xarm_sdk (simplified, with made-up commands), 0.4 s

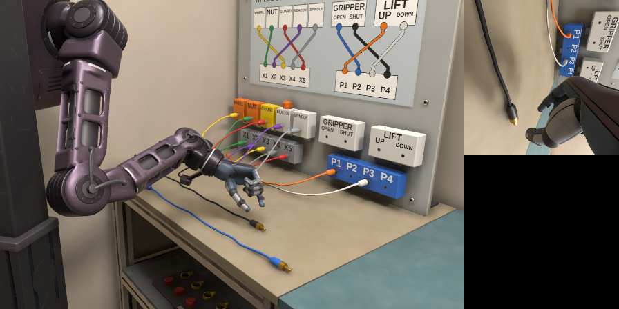R 161 -462 53, -47 -60 -65, 79 -62 1, 17, tips 12 19 105, 12 60 105, 6 37 62, -9 34 55, -18 33 50. Base. Camera -652 -627 408, 93 25 -28, 26 -97 1
arm.set_servo_cartesian([161.4, -462.2, 52.8, 179.4, 49.4, 51.3])
arm.set_gripper_position(174)
arm.move_thumb(12.4, 19.2, 104.7)
arm.move_index(12.4, 59.8, 105.2)
arm.move_middle(5.7, 36.9, 61.9)
arm.move_ring(-8.7, 34.3, 55.0)
arm.move_little(-18.1, 32.6, 50.0)
base.move(0.0, 0.0, 0.0)

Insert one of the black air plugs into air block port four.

arm.set_servo_cartesian([161.9, -461.4, 45.8, 179.7, 49.4, 51.5])
arm.set_gripper_position(172)
arm.move_thumb(12.6, 19.2, 104.7)
arm.move_index(12.6, 60.2, 105.6)
arm.move_middle(5.7, 37.0, 62.0)
arm.move_ring(-8.8, 34.2, 54.2)
arm.move_little(-17.6, 32.6, 49.8)
